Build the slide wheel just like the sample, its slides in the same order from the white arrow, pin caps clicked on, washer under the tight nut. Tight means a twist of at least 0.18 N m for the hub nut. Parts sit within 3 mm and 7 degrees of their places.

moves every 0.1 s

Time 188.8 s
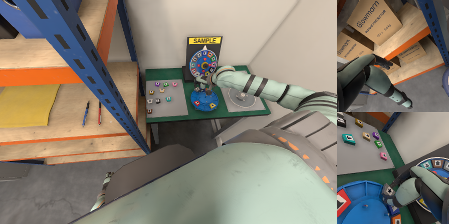C563 R547641358500600500442500582011t513522604i513553605m506537553e615576294 L429707240500600500542500409080t513510603i518411604m503410605e446612166

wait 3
R499498499
hold
R499498499
hold
hold
Rt501508498i501492498
Rt500503500i500497500
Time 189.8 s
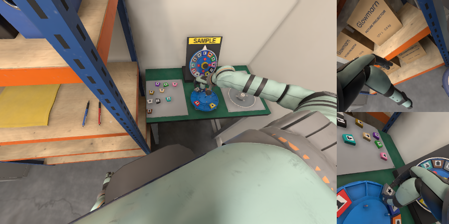C563 R546641358500600500442500582011t513522604i513553605m506537553e614576294 L429707240500600500542500409080t513510603i518411604m503410605e446612166

R499498500t500499500i500501500
Rt500498500i500501500
Rt500498500i500502500
Rt500498500i500502500
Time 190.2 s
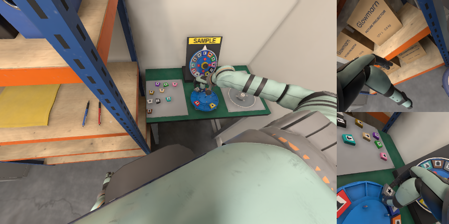C563 R546640358500600500442500582014t513520604i513555605m506537553e614576294 L429707240500600500542500409080t513510603i518411604m503410605e446612166

Rt500496500i500504500
Rt500497500i500505500m500499503
Rt500499500m500500505
Ri500503500m500500505
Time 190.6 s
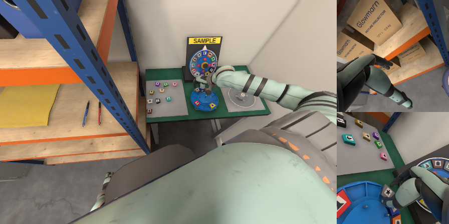C563 R546640358500600500442500582019t513517604i513560606m506537556e614576294 L429707240500600500542500409080t513510603i518411604m503410605e446612166

Rm500500505
R499497500498500499500m500500504
R499496499496500497500t500499500
R501496498495500496500m499500502
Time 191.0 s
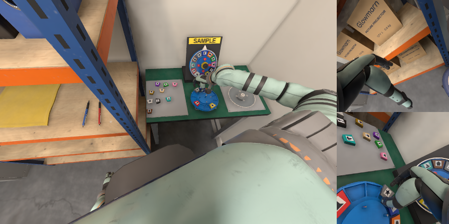C563 R546640358502600497442503582020t513517604i513562606m506537561e614575296 L429707240500600500542500409080t513510603i518411604m503410605e446612166

R502496496495500496500
R504496493496500497500
R505497491497500498500
R504498492
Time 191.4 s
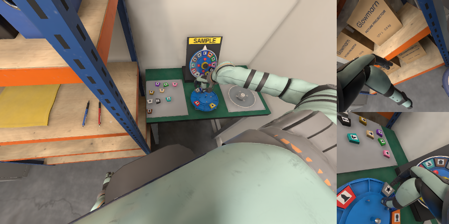C563 R548639355506599491443511581020t513516604i513562606m505537562e615572297 L429707240500600500542500409080t513510603i518411604m503410605e446612166

R502498496
R500495499
R497492501
R489489504501501501500
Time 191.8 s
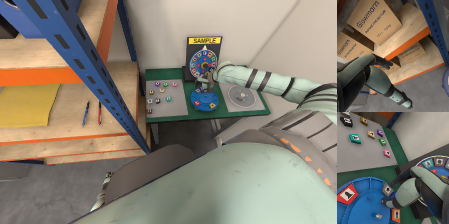C563 R548638355507599491443512581020t513516604i513562606m505537562e615571297 L429707240500600500542500409080t513510603i518411604m503410605e446612166

R478487506502503501500
R465491510503505501500
R455496514503508501500
R450497516503509501500
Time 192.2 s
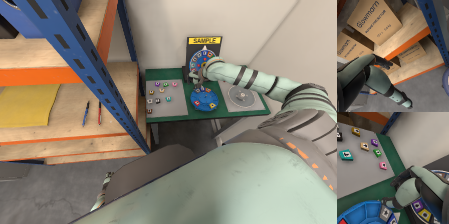C563 R534635360505600494449508586020t513516604i513562606m505537562e606579304 L429707240500600500542500409080t513510603i518411604m503410605e446612166

R448497516503510501500
R449498516503510501500
R451499515503509501500
R457502512503508501500
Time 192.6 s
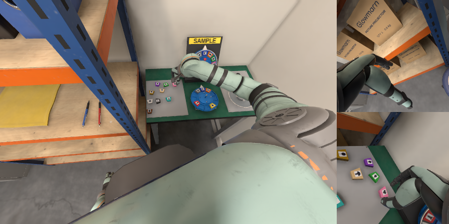C563 R512635367503600496462504592021t513516604i513562606m505537562e586591313 L429707239500600500542499409080t513510603i518411604m503410605e446612166

R465506509503507501500
R478511506503505502500
R490515502502503502500
R498511500
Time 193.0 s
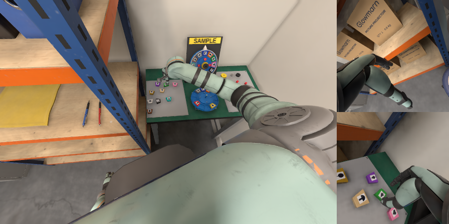C563 R501640370500600499470501595021t513516604i513562606m505537562e575597315 L429707239500600500542499409080t513510603i518411604m503410605e447612166

hold
hold
R500498499501500500500
R500498499
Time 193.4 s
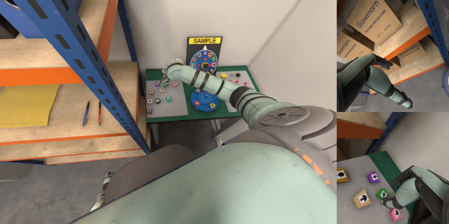C563 R501641371500600500470500595021t513516604i513562606m505537562e575597314 L429707240500600500542499409080t513510603i518411604m503410605e446612166

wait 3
R501498499
hold
R501498499
hold
hold
R500505499
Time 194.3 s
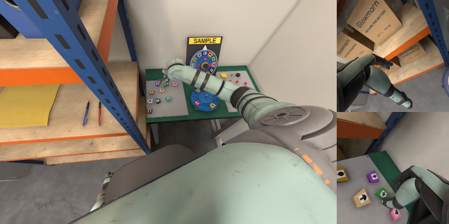C563 R501641371500600500470500595021t513516604i513562606m505537562e575597314 L429707240500600500542500409080t513510603i518411604m503410605e446612166

R500511500500499500500
R500511500
R500509500
R500505499
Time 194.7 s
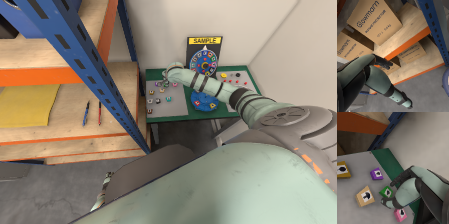C563 R501646371500600500469500595021t513516604i513562606m505537562e574599313 L429707240500600500542499409080t513510603i518411604m503410605e446612166

hold
hold
hold
Rt500505500i500494500
hold
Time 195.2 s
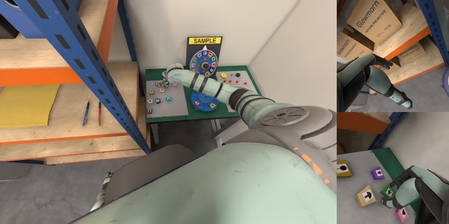C563 R501647371500600500469500595017t513518604i513560606m505537562e574599313 L429707240500600500542499409080t513510603i518411604m503410605e446612166

Ri500494500
Rt500504500i500494499
Ri500494500
Rt500499500i500498499
